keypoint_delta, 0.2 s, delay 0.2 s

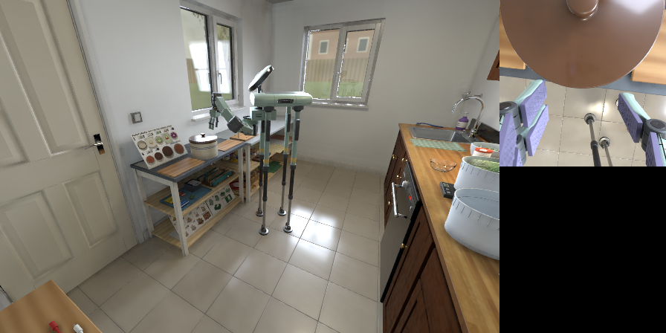R -308 412 1767, -18 98 8, 39 0 92, 70. Base. Camera 1467, 0 41 91, 100 1 0

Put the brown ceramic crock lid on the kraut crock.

done
